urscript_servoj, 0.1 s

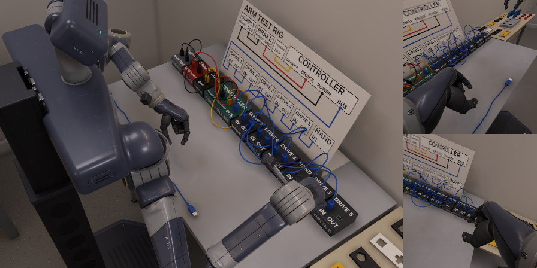R joints 95 67 -52 102 90 -93 6, 385 -408 233, 0 34 -94, 100 1 0, 15, tips 15 26 124, 15 68 126, 6 43 74, -10 40 66, -21 39 59. L joints 42 67 -95 140 44 -73 82, 270 -13 134, -22 -37 -90, -90 43 5, 15, tips 14 -26 124, 15 -68 126, 6 -44 74, -10 -40 66, -21 -39 59. Torso joints 537. Base. Camera -115 -774 1117, 35 57 -74, 85 -53 0
servoj([1.6499, 1.1608, -0.9036, 1.7811, 1.5759, -1.6188, 0.1024]) # right
rq_move(216) # right
set_thumb([0.015, 0.026, 0.124]) # right
set_index([0.015, 0.068, 0.126]) # right
set_middle([0.006, 0.043, 0.074]) # right
set_ring([-0.010, 0.040, 0.066]) # right
set_little([-0.021, 0.039, 0.059]) # right
servoj([0.7277, 1.1617, -1.6662, 2.4487, 0.7638, -1.2718, 1.4273]) # left
rq_move(215) # left
set_thumb([0.014, -0.026, 0.124]) # left
set_index([0.015, -0.068, 0.126]) # left
set_middle([0.006, -0.044, 0.074]) # left
set_ring([-0.010, -0.040, 0.066]) # left
set_little([-0.021, -0.039, 0.059]) # left
set_torso([0.537])
set_base([0.000, 0.000, 0.0000])

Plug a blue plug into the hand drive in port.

servoj([1.6509, 1.1599, -0.9032, 1.7810, 1.5768, -1.6191, 0.1016]) # right
set_index([0.015, 0.068, 0.125]) # right
set_ring([-0.010, 0.040, 0.065]) # right
servoj([0.4547, 0.9908, -1.7442, 2.4362, 0.4083, -1.4707, 1.7467]) # left
set_thumb([0.015, -0.026, 0.124]) # left
set_little([-0.022, -0.039, 0.060]) # left
set_base([0.000, 0.000, 0.0001])
